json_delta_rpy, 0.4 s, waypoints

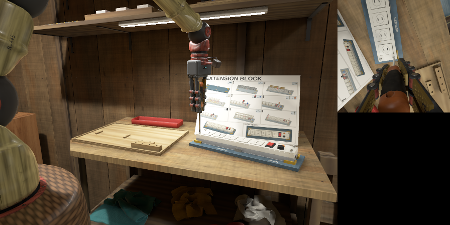R 698 -47 959, 1 0 -100, -100 8 -1, 27. Base. Camera -48 -530 1130, 74 64 -21, 65 -76 -2

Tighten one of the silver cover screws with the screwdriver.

{"arm": {"position": {"x": 0.7, "y": -1.5, "z": -2.8}, "rotation": {"roll": 0.2, "pitch": 0.0, "yaw": -54.2}, "grip": 0.00}, "base": {"forward": 0.0, "left": -0.1, "turn_left": 0.0}}
